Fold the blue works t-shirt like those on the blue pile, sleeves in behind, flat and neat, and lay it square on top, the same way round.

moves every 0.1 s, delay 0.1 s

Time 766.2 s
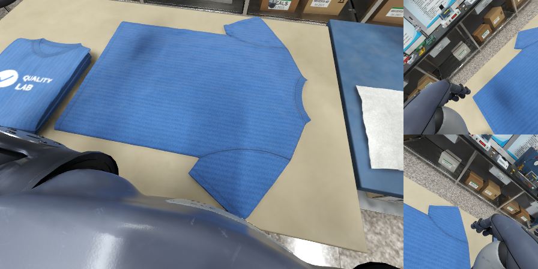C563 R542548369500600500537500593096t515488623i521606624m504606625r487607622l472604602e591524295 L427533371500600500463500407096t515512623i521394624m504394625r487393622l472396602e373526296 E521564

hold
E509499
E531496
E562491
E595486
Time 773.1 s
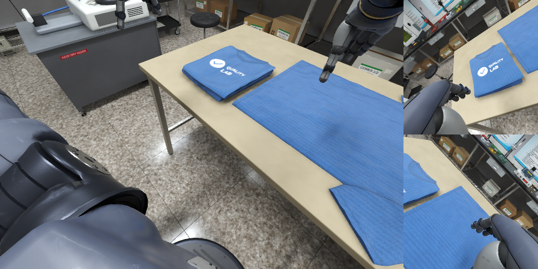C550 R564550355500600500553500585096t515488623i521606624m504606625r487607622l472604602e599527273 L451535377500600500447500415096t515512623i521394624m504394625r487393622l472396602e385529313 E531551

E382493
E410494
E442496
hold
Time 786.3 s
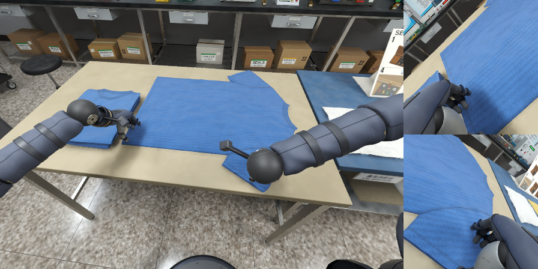C548 R545624328501600502559498581060t515515625i521603625m504577625r488576622l472590609e602544313 L432624372501600502472502404060t515485625i521397625m504423625r488424622l472422609e381580280 E493549

R500503500 L500503500
Rt500503500 Lt500496500
Rt500505499i500498501m500498500r500509500 Lt500492498i500505501m500503499r500492500l500492500
Rt501518496i500490503m500494499r500508500l500499500 Lt501479495i500512503m500506498r500493500
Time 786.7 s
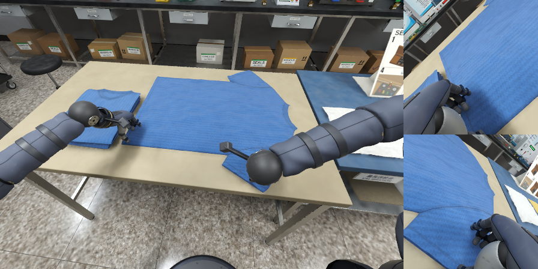C548 R545626328501600502559498581056t515518625i521603625m504575625r488575622l472591609e602545313 L432626372500600502472502404055t515482625i521397625m504425625r488424622l472423609e381581280 E493549

Rt500501500i500494500m499500500r500499500l500493500 Lt499500500i500505500m499500500r500502500l500501500
Ri500491499m500502500r500495500l500489500 Lt500506501i500503498m500498501r500505500l500504500
Ri500495498
Ri500492499r500497500l500497499 Li500501497r500502500l500503500
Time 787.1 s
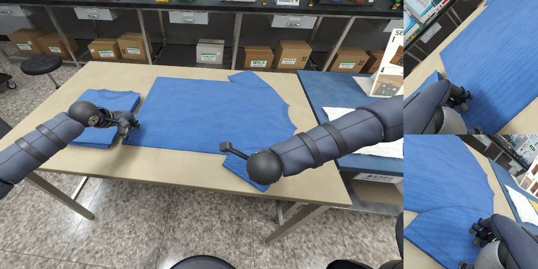C548 R545626328501600502559498581046t515522624i521592626m504574625r488577622l472581609e602545313 L432626372501600502472502404046t515478624i521408627m504427625r488424622l472421609e381581280 E493549

Ri500488500l500497500 Li500506499
Ri500487500 Li500512500
Rt500501499i500492500m500499500 Li500513500
Rt501517496i500495500m500495499 Li500512500
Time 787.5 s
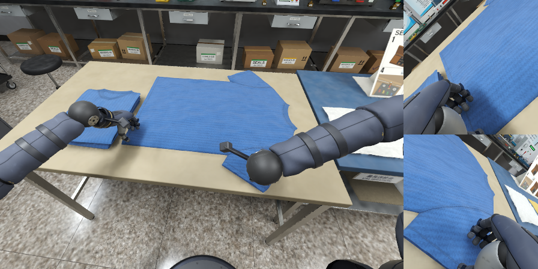C548 R545626328501600502559498581042t515519625i521579625m504575625r488575622l472577609e602545313 L432626372501600502472502404045t515481624i521416625m504426626r488425622l472423609e381581280 E493549

Rt500499500i500499500m499500500 Lt500488498i500503500m500503499
R500501500i500497500m500501500 L500501500t499500500i500503500m500499500
R500503500 L500503500t500502500i500502500
R500504500 L500504500t500506501
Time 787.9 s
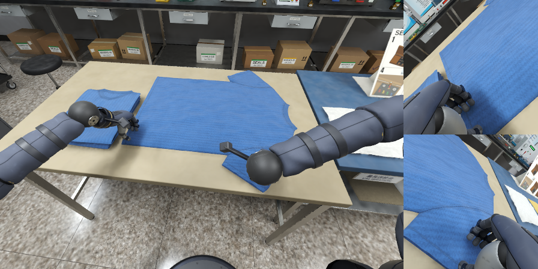C548 R545626328501600502559498581039t515521624i521576625m504574625r488575622l472577609e602545313 L432626372501600502472502404036t515476624i521423625m504427625r488425622l472423609e381581280 E493549

R500504500t500499500 L500504500
R500503499
hold
hold
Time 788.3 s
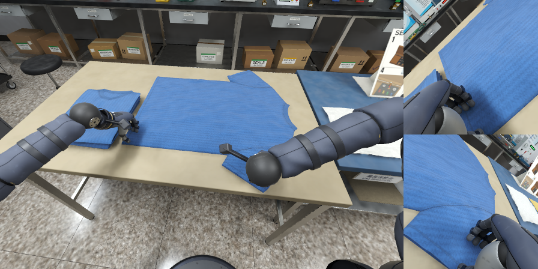C548 R545627327501600502559498581040t515519625i521575625m504574625r488575622l472577609e602546314 L431627372501600502472502404040t515481624i521426625m504425625r488425622l472423609e381581280 E493549

R500501500 L500502499
R500503500 L500503500
L500502500
hold
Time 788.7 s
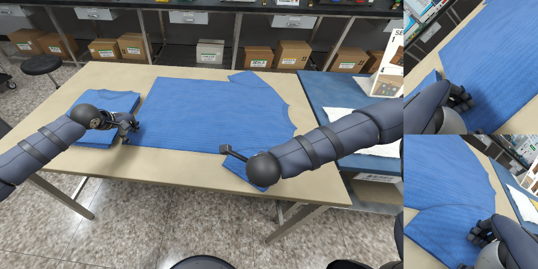C548 R545628327501600502559498581040t515519625i521575625m504574625r488575622l472577609e602547314 L431628372501600502472502404040t515481624i521426625m504425625r488425622l472423609e381582280 E493549

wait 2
R500500500 L500501500
R500501500 L500502500
hold
R500501500
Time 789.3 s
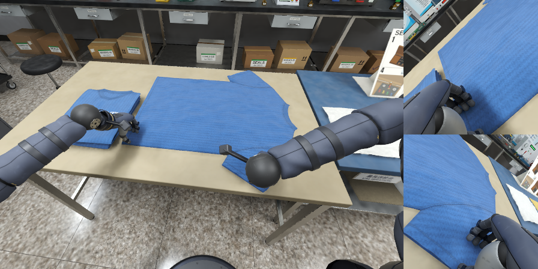C548 R545628327501600502559498581040t515519625i521575625m504574625r488575622l472577609e602547314 L432629372501600502472502404040t515481624i521426625m504425625r488425622l472423609e381582280 E493549

hold
hold
R500501500 L500501500
hold
R500501500 L500501500
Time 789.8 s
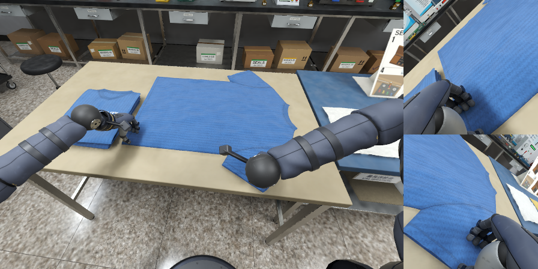C548 R545629328501600502559498581040t515519625i521575625m504574625r488575622l472577609e602547314 L432629372501600502472502404040t515481624i521426625m504425625r488425622l472423609e381582280 E493549

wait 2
L500501500
L500502500
hold
L500502500
Li501500500
Lm499500500
Rt500501500r500497500l500497500 Lt500499500r500503500l500503500
R501501501t501511498i500495499m500497499r500494500l500494500 L501502501t501490498i500505499m500503499r500506500l500506500
R501501502t502522495i500489498m500494499 Lt502479495i499510498m500505498
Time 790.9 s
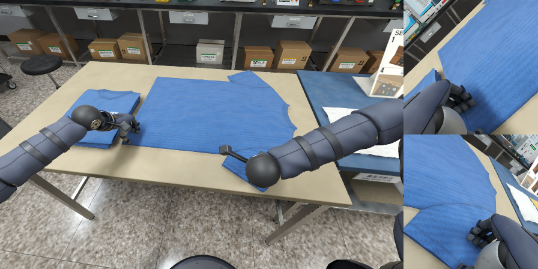C548 R545629328501600502559498581040t515519624i521575625m504574625r488574622l472576609e602547314 L432629372501600502472502404040t515481624i521426625m504426625r488426622l472425609e381582280 E493549

R501501502t503535488i500481496m500490498 L500502502t503467489i499517496m501509498r500504500
R501501502t504535484i500480494m500488497r500497500l500497500 L500501502t504464484i499520494m500511497r500503500l501502500
R501500502t502523489i500485495m500489497r500495500l500495500 L500500502t503475488i500517495m500510498r500504500l500504500
R501500501t501509497i499490497m500494499r500493500l500493500 Lt501487495m500508499r500506500l500506500
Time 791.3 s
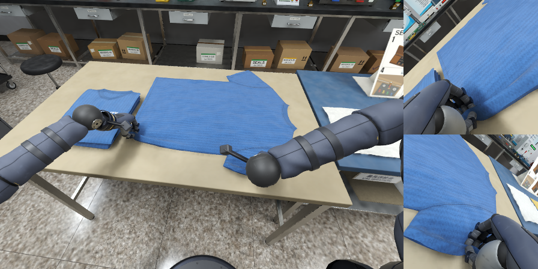C548 R546629328501600501559498581000t517549616i521561623m504563623r488568622l472570609e602547313 L432630373501600502472502404000t517451616i520438623m504436623r488432622l472430609e382582281 E493549

R501500501t500502501i499492499m500498501r500494500l500494500 L501500502t501492498i500512497m500505500r500506500l500506500
R501500502t500499502i499492499r500495500l500495500e498495501 L501500502t500495499i499511497r500505500l500505500
R501500502t499496503i500494499m500499501r500496500l500496500e498495501 L501500502t500498501i499510498m500504500r500504500l500504500
R501500501t499496503r500496500l501496500e501500499 L500501502t499500501i499509498r500504500l500504500
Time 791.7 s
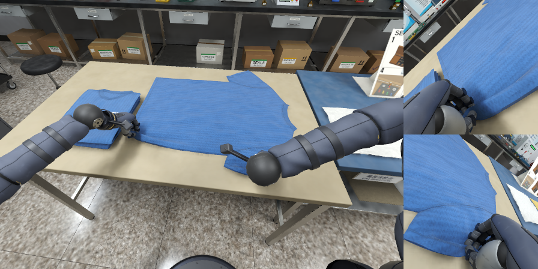C548 R546629329501600502559498581000t517549618i521561624m504560623r488561622l472563609e602547314 L432629374501600502472502404000t517451617i521438624m504438624r488438622l472437609e382582281 E493549

R501500501t499495503i500496499 L500501502
R501500502t500498501i500496499r500498500l500498500 Lt500496499i500510497m501504499r500503500l501503500
R501500502t501506498i500493498m500497500r500498500l500498500 L500501502t500493498i500511497
R501500502t502511495i500492497m500496499 L501501502t501489495i499513495m500505498
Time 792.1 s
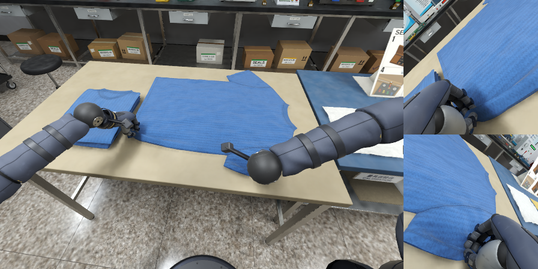C548 R546629330501600502559498581000t516544621i521558624m504559624r488558622l472559609e603546313 L432629374501600502472502404000t517453619i521439625m504440624r488442622l472440610e383582282 E493549

R501500502t503522489i499486495m500493498 L501501502t502478488i499520492m500509496r500501500l500501500
R501500502t504525486i499484493m500493497r500499500l500499500 L501501502t503477486i499521491r500501500
R501501502t504526485i499482492m500493497 L501501502t503476486i499522491m501509496
R501501502t504524485i499480491m501492496r500498500l500498500 L501501502t503476486i497523491m501508497r500502500l500502500
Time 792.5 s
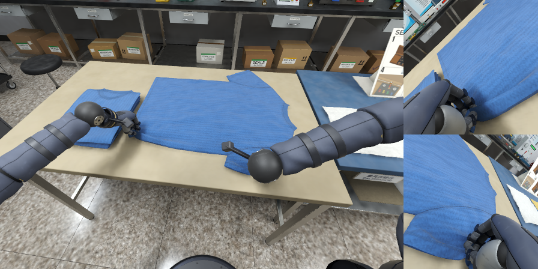C548 R547629330501600502559498581000t516549619i521558624m504556623r488556622l472558609e603546313 L433629375501600502472502404000t517451619i523439625m504443623r488444622l473442610e383582283 E493549

R502500501t504524485r500498500l500498500 L501501502t503476486m501508497
R502500501i496480491m501491497r500497500l500498500 Li497524490m500509497r500502500
Rl500498500 Lt504475485i500525489m500509496r500502500l500502500
Rt504523486m500490496 L499502501i500526489m501510496
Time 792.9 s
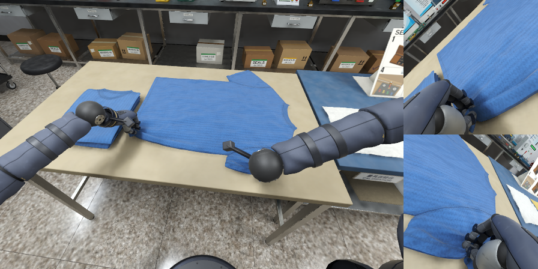C548 R548629331501600502559498581000t515552618i522556624m504557624r488553622l472556609e604546312 L433629376501600502472502404000t517451619i521439626m504444624r488445622l472443610e384582283 E493549

Ri500479490 Lr500502500l500502500
hold
R500501501i501478490m502488495r500499500l500499500 Lt505474484
Rt506523485
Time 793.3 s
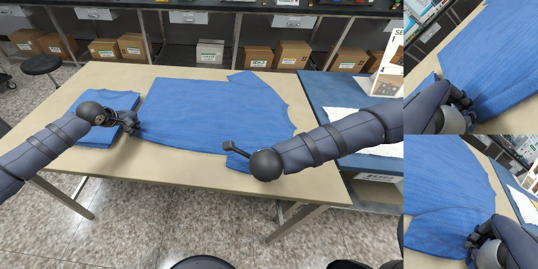C548 R548629331501600502559498581000t514553618i521555624m503557625r488553622l472554609e604546312 L433629376501600502472502404000t516451619i519439626m504444624r488448622l472446610e384582284 E493549

hold
Rm501487494
hold
Rr500499500
R500500500
R500496502500499500500 L499500501
R500492503499498500500 L499498501
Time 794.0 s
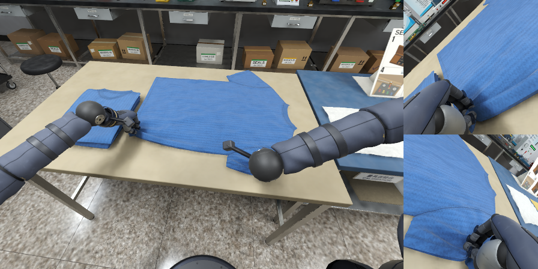C548 R548628331501600502559498581000t514553618i521555624m504557625r488551622l472554609e604545312 L433629376501600502472502404000t516451619i519438626m504444624r488448622l472446610e384582284 E493549

R500489504499498500500 L500496501499499500500
R501486505500497500500 L500494502
R501484506500497500500e508488494 L500493502500499500500
R501483507500497501500e507486493 L500492502500499500500i501527488
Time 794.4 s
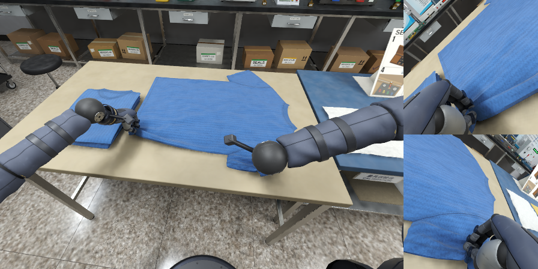C548 R548623333501600501556499583000t514553618i521554624m504557625r488551622l472554609e606543310 L433627377501600501473501404000t516450619i519438626m504444624r488448622l472446610e384582284 E493549

R501482508499496501500 L501492503500499500500
R502481510499496500500 L500492503499499501500
R502481511500495500500 L500491504499499501500m501510495
R502481512500495500500 L501491504500499500500
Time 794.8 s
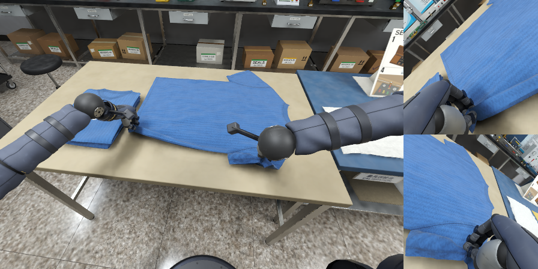C548 R549615337500600500551500586000t514553618i521554624m504557625r488551622l472554609e610537307 L433623378500600500474500403000t516450619i520438626m504444624r488448622l472446610e385580286 E493549

R502480514500495500500 L501491504500499500500
R502480516500494500500 L501491504500498500500
R502480517500494500500 L500491505
R502481518500494500500e504491493 L500491506500498500500
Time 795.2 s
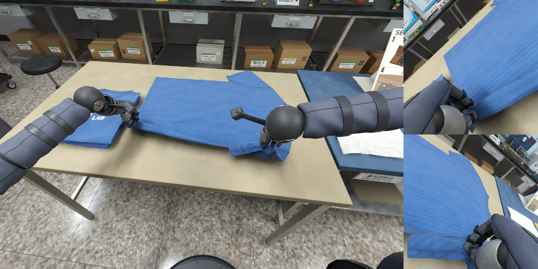C548 R550606343500600500543500590000t514553618i521554624m504557625r488551622l472554609e613534302 L433620380500600500476500403000t516450619i520438626m504444624r488448622l472446610e386579288 E493549

R502482519500494500500e505490493 L501492507
R503483520500494500500e503492494 L501492507500498500500
R503485520500495500500 L501492507
R503486520500495500500 L500493507500498500500
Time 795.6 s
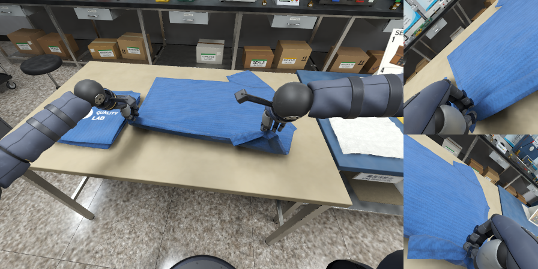C548 R551599352500600500535500594000t514553618i521554624m504557625r488551622l472554609e615530299 L434616383500600500479500402000t516450619i520438626m504444624r488448622l472446610e388578290 E493549

R502487520500494501500 L500494508499498500500
R502489520499494501500 L501494508499498500500
R503491520499494500500 L501495508499498501500
R503491520499494500500 L501496507498498501500
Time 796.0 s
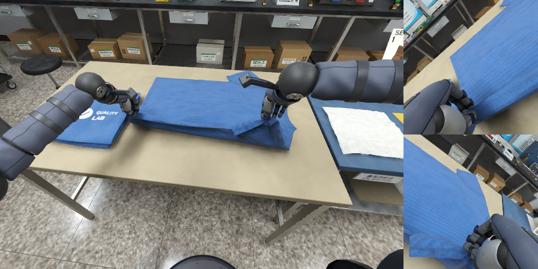C548 R552594361499600498526502596000t514553618i521554624m504557625r488551622l472554609e615529298 L434613386500600499482499402000t516450619i520438626m504444624r488448622l472446610e390576293 E493549

R502492519499495500500 L500497507
R502493518499496500500 L500497507499499500500
R502494516499496501500e496497503 L501498507499498500500
R502495515499496501500e496496503 L500498506499498500500
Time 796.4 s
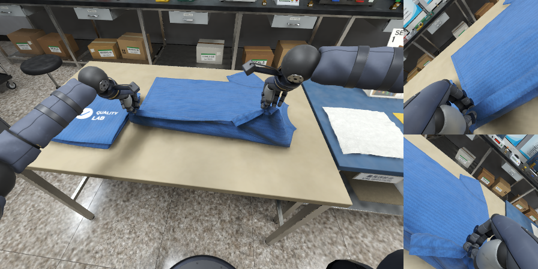C548 R553590369500600496519504598000t514553618i521554624m504558625r488551622l472554609e614528299 L434612389500600497484497401000t516450619i520438626m504444624r488448622l472446610e393575296 E493549

R502496513500497500500 L500498505499499500500
R501497510500498500500 L501498504
R501499506 L500499503
R500500502500499500500
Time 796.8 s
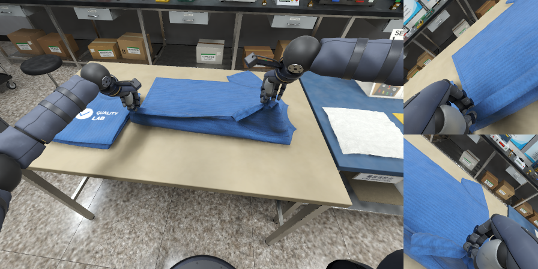C548 R554589374499600495515505599000t514553618i521554624m504558625r488551622l472554609e613528300 L435612392500600495485495401000t516450619i520438626m504444624r488448622l472446610e395574299 E493549

hold
hold
hold
L500500499499500501500
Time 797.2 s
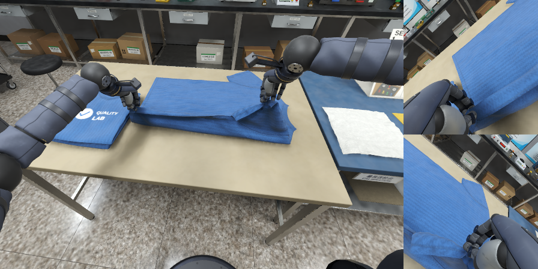C548 R554589374499600495514505599000t514553618i521554624m504558625r488551622l472554609e613528301 L435612392500600495485495401000t516450619i520438626m504444624r488448622l472446610e396574299 E493549

hold
L500500500500500500500
hold
hold
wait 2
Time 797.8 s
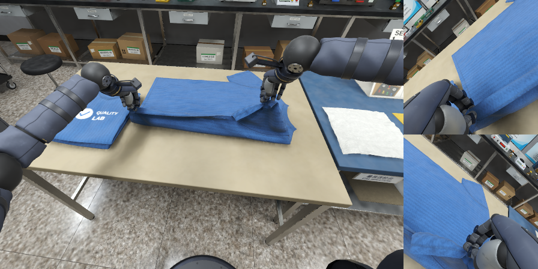C548 R554589374499600495514505599000t514553618i521554624m504558625r488551622l472554609e613528301 L434612392499600495485495401000t516450619i520438626m504444624r488448622l472446610e396574299 E493549

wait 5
R501501505499499500500 L500500501
R502504510 L501501503499500500500
R502506514498498500500 L501502505
R502507517498497500500 L501503505499500500500
